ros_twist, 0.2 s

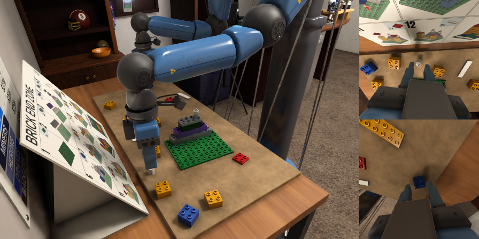R 423 -299 60, 0 0 -100, 59 -81 0, 43. L 634 189 60, 0 0 -100, -26 -97 0, 28. Base. Camera 776 605 446, -41 -74 -54, -86 51 -4

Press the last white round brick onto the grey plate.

right_twist: {linear: {x: 0.000, y: 0.000, z: 0.000}, angular: {x: 0.00, y: 0.00, z: 0.00}}
right_gripper: {position: 0.043}
left_twist: {linear: {x: 0.001, y: 0.000, z: -0.037}, angular: {x: 0.00, y: 0.00, z: 0.00}}
left_gripper: {position: 0.027}
cmd_vel: {linear: {x: 0.000, y: 0.000}, angular: {z: 0.00}}
